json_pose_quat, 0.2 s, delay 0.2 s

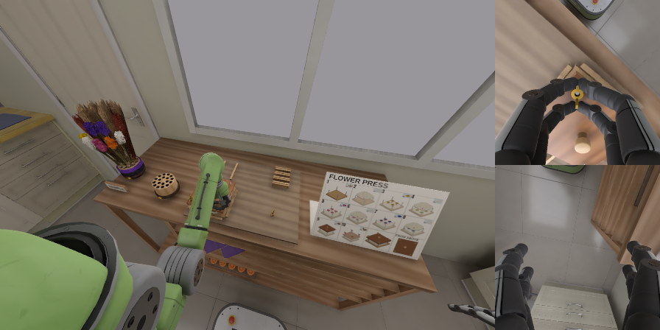R 236 -553 153, 0 0 -100, 98 22 0, 126, tips 18 -74 147, 18 74 147, -18 74 147, -18 -74 147. L 474 243 103, 0 0 -100, -62 79 0, 0, tips 18 6 145, 18 -6 146, -18 -7 145, -18 6 145. Base. Camera 111 20 752, 69 18 -70, 25 -97 0
{"right": {"position": [0.236, -0.553, 0.153], "rotation": [0.000, -0.624, -0.781, 0.000], "gripper": 0.126, "thumb": [0.018, -0.074, 0.147], "index": [0.018, 0.074, 0.147], "middle": [-0.018, 0.074, 0.147], "ring": [-0.018, -0.074, 0.147]}, "left": {"position": [0.474, 0.243, 0.103], "rotation": [0.001, 0.327, -0.945, 0.000], "gripper": 0.000, "thumb": [0.018, 0.006, 0.145], "index": [0.018, -0.006, 0.146], "middle": [-0.018, -0.007, 0.145], "ring": [-0.018, 0.006, 0.145]}, "base": [0.000, 0.000, 0.000]}

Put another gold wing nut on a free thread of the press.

{"left": {"position": [0.474, 0.243, 0.102], "rotation": [0.002, -0.089, -0.996, 0.000], "thumb": [0.018, -0.024, 0.124], "index": [0.018, 0.037, 0.110], "middle": [-0.018, 0.035, 0.111], "ring": [-0.018, -0.035, 0.112]}}
